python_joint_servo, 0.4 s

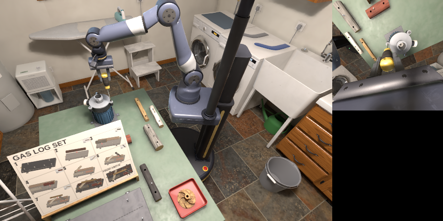R joints -11 30 73 1 77 83, 530 94 1128, 0 1 -100, 95 30 1, 31. Torso joints 572. Base. Camera 197 848 1724, 0 -68 -74, -100 -4 5
arm.servo_j([-0.190, 0.526, 1.272, 0.015, 1.337, 1.455])
arm.gripper.move(0.031)
torso.move(0.572)
base.move(0.000, 0.000, 0.000)

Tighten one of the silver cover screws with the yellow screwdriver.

arm.servo_j([-0.194, 0.536, 1.268, 0.003, 1.337, 2.395])
arm.gripper.move(0.022)
